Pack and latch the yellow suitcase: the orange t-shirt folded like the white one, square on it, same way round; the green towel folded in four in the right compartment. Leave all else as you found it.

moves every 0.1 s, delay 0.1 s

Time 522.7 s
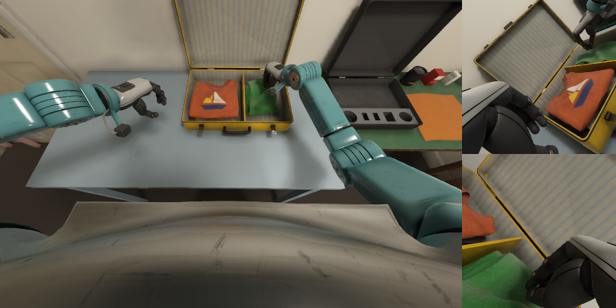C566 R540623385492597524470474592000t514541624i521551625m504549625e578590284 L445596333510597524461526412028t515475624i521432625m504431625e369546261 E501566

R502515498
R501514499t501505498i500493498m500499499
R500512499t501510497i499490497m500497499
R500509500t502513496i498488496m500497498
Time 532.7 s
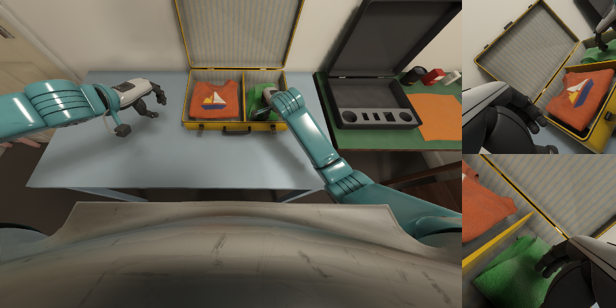C566 R536628359500599516502484599066t515506625i521587625m504587625e577601269 L445596333510597524461526412028t515475624i521432625m504431625e369546261 E501566

R500504500
R500505500
R500507500
R500508500e502499500
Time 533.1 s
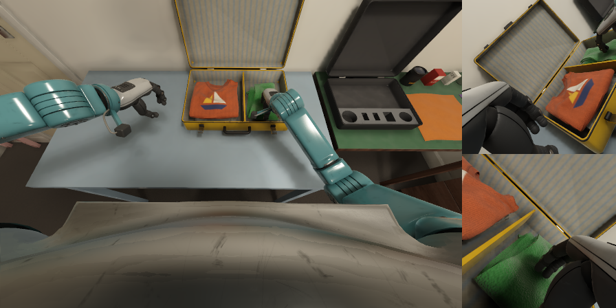C566 R536630359500599516502484599066t515506625i521587625m504587625e577601268 L445596333510597524461526412028t515475624i521432625m504431625e369546261 E501566

R500507500
R500506500
R500505500
R500503500
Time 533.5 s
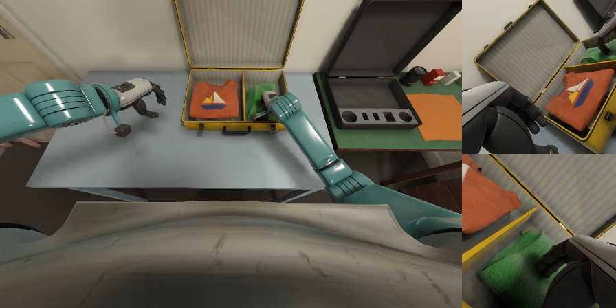C566 R536633359500599516502484599066t515506625i521587625m504588625e577602268 L445596333510597524461526412028t515475624i521432625m504431625e369547261 E501566

hold
hold
R500501500
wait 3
R500501500m501499500
hold
hold
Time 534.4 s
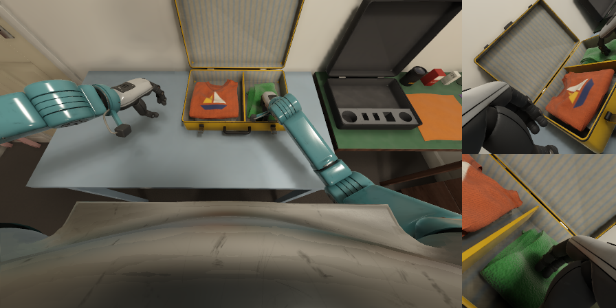C566 R536634359500599516502484599066t515506625i521587625m504588625e577602268 L445596333510597524461526412028t515475624i521432625m504431625e369547261 E501566

R500501500
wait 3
R500501500i499501501
R500502500
Rm499500500
Rt500502500i500499500m500499500
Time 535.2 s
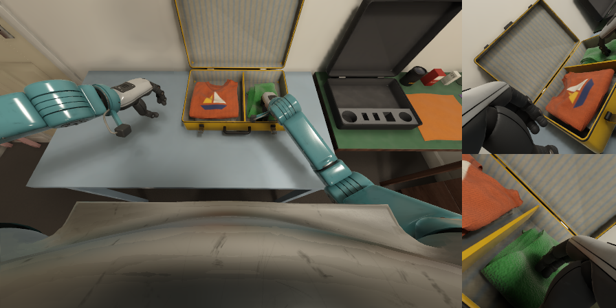C566 R536634359500599516502484599066t515506625i521588626m505587625e577602267 L445596333510597524461526412028t515475624i521432625m504431625e369547261 E501566

Rt500507500i500496500m500497500
Rt501512500i500493500m500495500
Rt501511499i500492499
Rt500505499i500495499m500496499
R500502499i500495500m500495500
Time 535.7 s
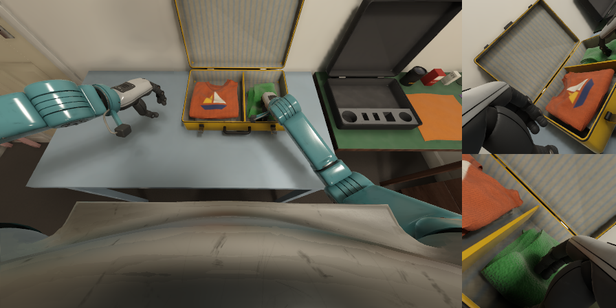C566 R536634359500599516502484599052t516516625i521583626m504584625e577602267 L445596333510597524461526412028t515475624i521432625m504431625e369547261 E501566

Ri500496500m500495500
Rt500499500i500497500
hold
R500502500m500497500
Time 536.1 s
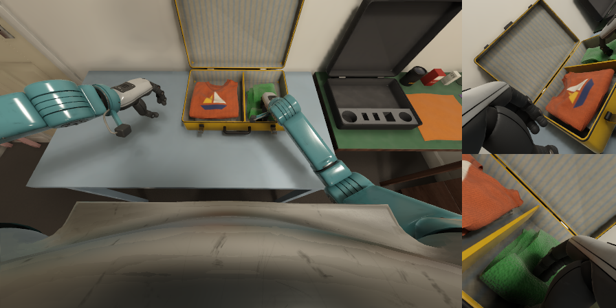C566 R536634359500599516502484599048t515516624i521579625m504580625e577602267 L445596333510597524461526412028t515475624i521432625m504431625e369547261 E501566

hold
Rt500501500i500498500
R500501500t500505500i500495500m500496500
Rt500510499i500492499m500494499
Rt500512498i500491498m500494499
Rt500511498i500492498m500494499
R500501500i500493499m500495500
